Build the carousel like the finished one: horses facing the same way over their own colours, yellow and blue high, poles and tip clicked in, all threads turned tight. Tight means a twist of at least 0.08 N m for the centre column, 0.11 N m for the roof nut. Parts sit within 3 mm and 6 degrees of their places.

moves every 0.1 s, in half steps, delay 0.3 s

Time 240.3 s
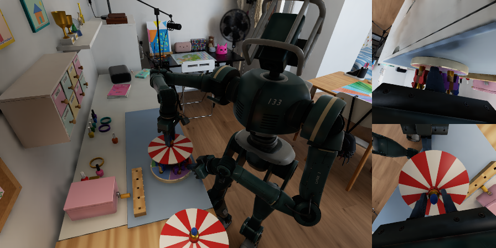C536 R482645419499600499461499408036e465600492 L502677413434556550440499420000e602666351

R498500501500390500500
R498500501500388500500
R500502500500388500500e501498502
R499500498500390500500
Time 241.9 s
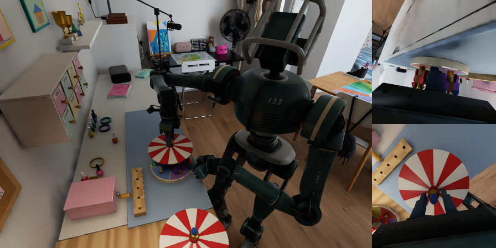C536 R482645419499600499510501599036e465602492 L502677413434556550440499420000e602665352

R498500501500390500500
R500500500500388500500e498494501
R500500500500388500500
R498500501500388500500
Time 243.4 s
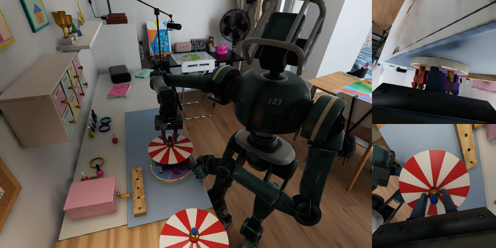C536 R482645419500600499400500493036e465603492 L502677413434556550440499420000e602665352

hold
R497502499500500500464
hold
R500500500
R500500500
R500500500500508500500
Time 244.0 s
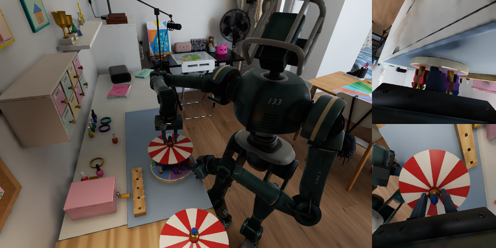C536 R482645419500600499400500493031e465603492 L502677413434556550440499420000e602665352

R500500500500546500500
R500500500500588500500
R500500500500608500500
R500500500500610500500e500494500
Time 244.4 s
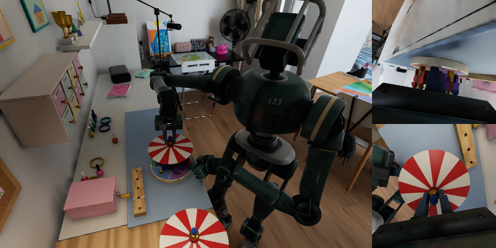C536 R482645419500600499400500495025e465603492 L502677413434556550440499420000e602665352

R500500500500610500500
R500500500502610499500
R500500500502612499500
R500500500500612500500
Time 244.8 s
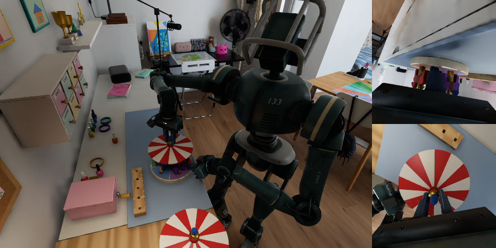C536 R482645419500600499422500563025e465603492 L502677413434556550440499420000e602665352

R500500500500610500500e498492501
R500500500502612499500
R500500500502612499500
R500500500502612499500
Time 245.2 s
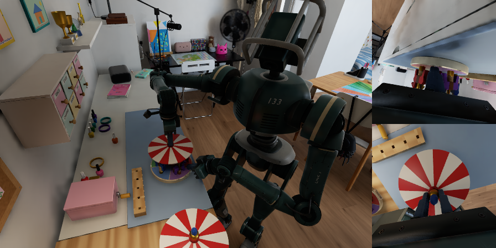C536 R482645419500600499484501599025e465603492 L502677413434556550440499420000e602665352

R500500500502610499500
R500498500502610499500
R500498500502612499500e498494501
R500498500500612500500
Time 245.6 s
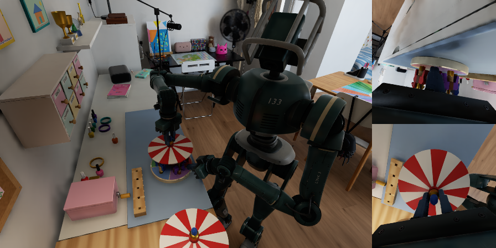C536 R482645419500600499570501571025e465602492 L502677413434556550440499420000e602665352

R500498500500612500500
R500498500500610500500
R500498500500610500500e500492500 Le500502500
R500498500502612499500
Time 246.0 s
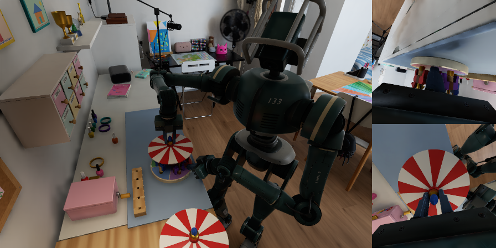C536 R482645419500600499600501507025e465601492 L502677413434556550440499420000e603665352

R500498500502612499500
R500498500500612500500
R500498500500612500500
R500498500500610500500e502492499
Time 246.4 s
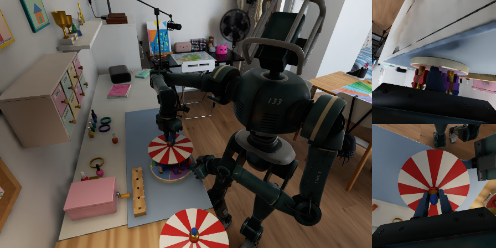C536 R482645419499600499573500431025e465601492 L502677413434556550440499420000e602665352

R500498500500610500500
R500498500502612499500
R500498500502612499500
R500498500500604500500
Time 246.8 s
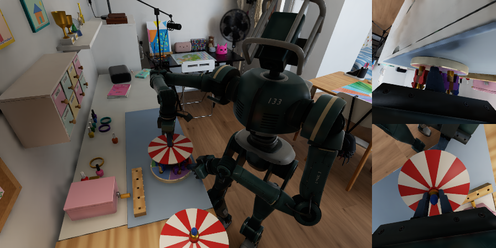C536 R482645419500600499488499401025e465600492 L502677413434556550440499420000e602665352

R500498500500566500500
hold
hold
R500498500502500499500
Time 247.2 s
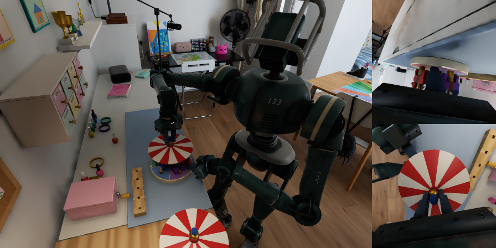C536 R482645419499600499419499441025e465600493 L502677413434556550440499420000e602665352

hold
hold
hold
hold
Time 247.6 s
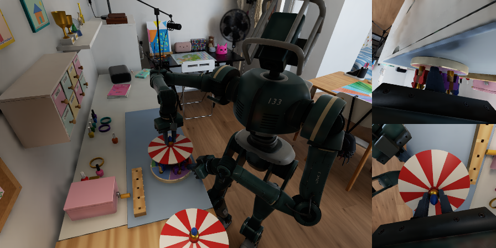C536 R482645419499600499414499450025e465600492 L502677413434556550440499420000e602665352

R500496500
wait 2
R500494500500500500511
hold
R500496500
hold
R500502500502478499500
R500502500500440500500e500496504
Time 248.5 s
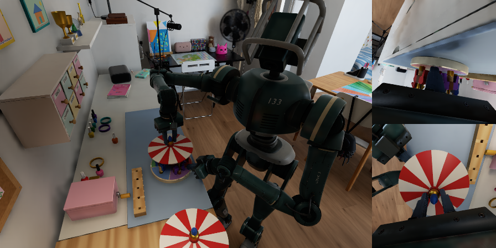C536 R482644419499600499414499450035e465600492 L502677413434556550440499420000e602665352

R498502501499412498500
R498500501500402500500
R499500498500402500500
R500502500500402500500
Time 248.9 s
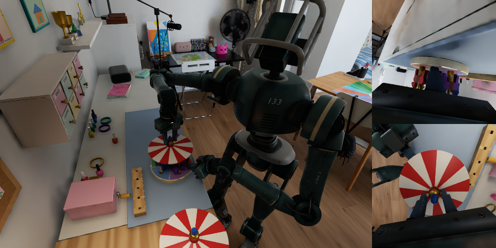C536 R482645419500600499421499439036e465600492 L502677413434556550440499420000e602665352

R498502501500402500500
R498500501500402500500e501494502
R500500500500402500500
R499500498500402500500
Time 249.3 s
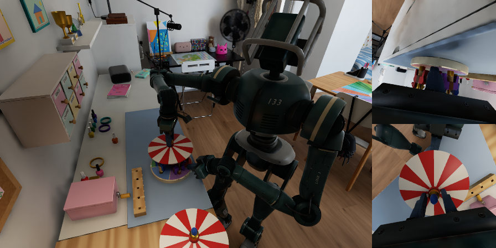C536 R482645419500600499490499401036e465600492 L502677413434556550440499420000e602666351

R499502498500402500500
R499500498499402498500
R500500500499402498500
R498502501500402500500
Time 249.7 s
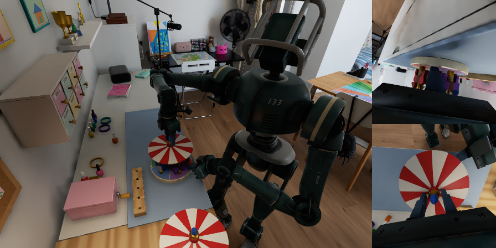C536 R482645419499600499559500419036e465600492 L502677413434556550440499420000e602666351

R498500501500424500500
R500500500500462500500
hold
hold
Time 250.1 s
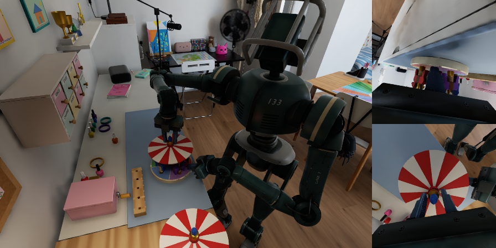C536 R482645419500600499598500480036e465601492 L502677413434556550440499420000e602666351

hold
hold
hold
R497502499
hold
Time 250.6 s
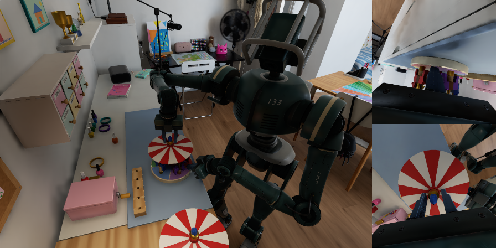C536 R482645419500600499600500496036e465602492 L502677413434556550440499420000e602666351

hold
hold
R499502498500500500464
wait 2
R500500500
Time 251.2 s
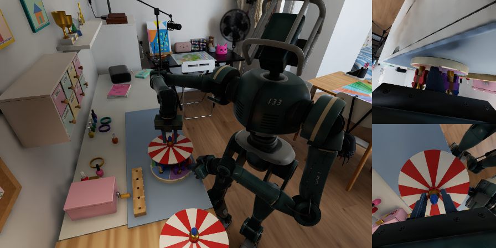C536 R482645419500600499600500496036e465602492 L502677413434556550440499420000e602666351

hold
hold
R500500500500522500500e501494502
R500500500500558500500
R500500500500584500500
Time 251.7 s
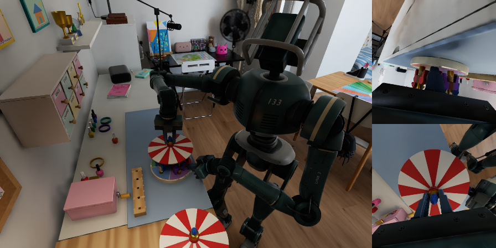C536 R482645419499600499600500496024e465602492 L502677413434556550440499420000e602666351

R500500500500592500500
R500500500500594500500
R500500500500594500500e502490503
R500500500500594500500
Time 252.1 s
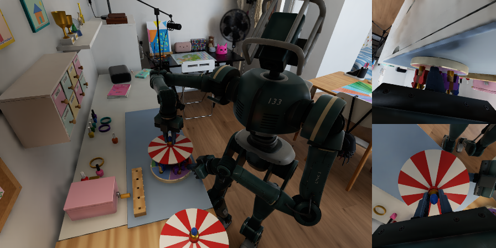C536 R482645419500600499588500452024e465601492 L502677413434556550440499420000e602665352

R500500500500596500500
R500500500500596500500
R500500500502594499500
R500500500502594499500
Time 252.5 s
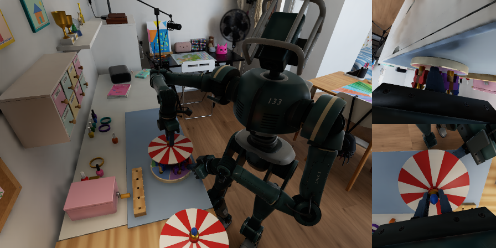C536 R482645419500600499544499410024e465600492 L502677413434556550440499420000e602665352

R500500500500594500500
R500500500500574500500
R498500501500540500500
R498500501
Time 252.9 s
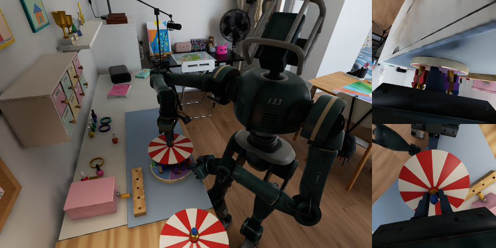C536 R482645419500600499467499405024e465600492 L502677413434556550440499420000e602665352

hold
hold
R498500501502502499513
hold
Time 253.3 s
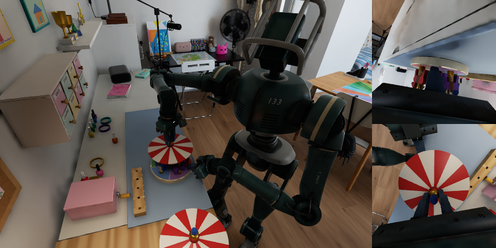C536 R482645419500600499445499416025e465600493 L502677413434556550440499420000e602665352

hold
hold
R499494498500500500540 L503508498
R497482499500500500540 L508498495
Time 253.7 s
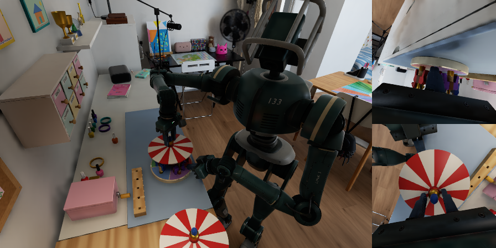C536 R482645419500600499444499417037e465600492 L502677413434556550440499420000e602665352

R482478497500498500540 L518482487
R454482494500494500540 L528464478
R427490489500490500500e501490497 L539458468499502498540
R404496487500488500500 L546458464497502495500
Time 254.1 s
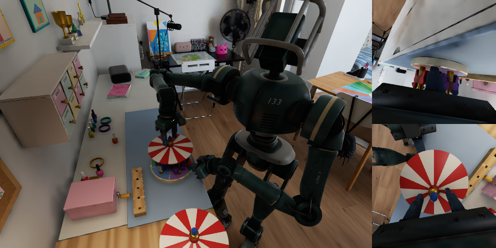C536 R481643419500600499445499417060e465600492 L503677413434557549440500420000e603665351

R394500486500488500500 L549458462493500493500
R391504488501488502500 L548456463490500487500
R393508487501488502500 L547454466488500484500
R394510486500488500500 L545454467488500484500
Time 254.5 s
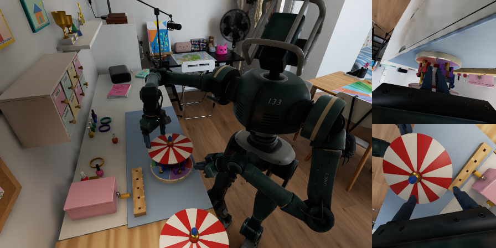C536 R464640416501600499451500413095e465598491 L512668406436560549439500421013e607662344

R410516488500490500500 L539462471490500485500
R434526492499492503500 L527474479494500490500
R462532496499494503500 L514486489496500493500
R485532498 L505494497
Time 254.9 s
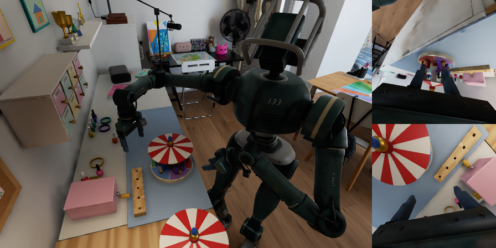C536 R444641414501600500458501409095e464599485 L521659399442569544440499420040e608655336

R496524500
R500512500
hold
hold
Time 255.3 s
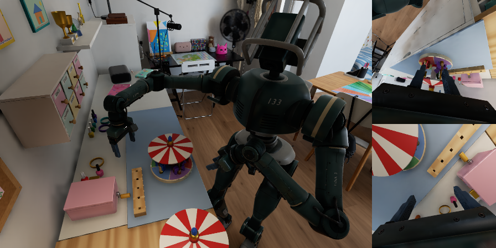C536 R435648412500600500462500408095e463601482 L525655396446573541440500420040e607651333

R500500500
hold
hold
hold
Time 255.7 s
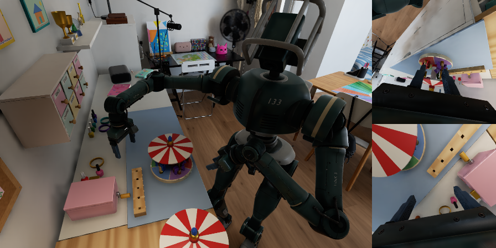C536 R435649412500600500462500408095e463602482 L525655396446573541440500420040e607651333

hold
hold
hold
hold
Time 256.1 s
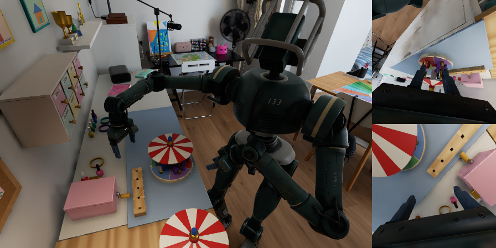C536 R435649412500600500462500408095e463602482 L525655396446573541440500420040e607651333

done
